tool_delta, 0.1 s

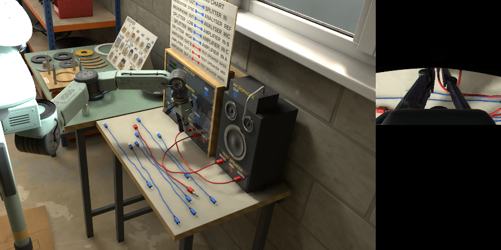R 46 886 1412, 17 98 11, 52 0 -85, 14. Base. Camera 954, 4 52 85, 100 -7 0

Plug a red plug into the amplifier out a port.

R510500503500502500486 B500500500
